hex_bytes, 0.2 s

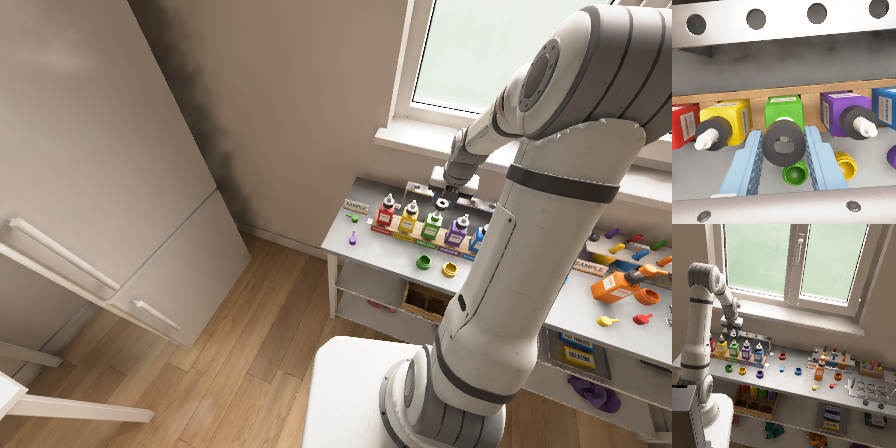R 310 572 526, 7 99 16, 93 0 -36, 33. Base. Camera 750, 0 79 62, 100 0 0

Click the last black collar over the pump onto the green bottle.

7DB8058E2800800800FFF800800800
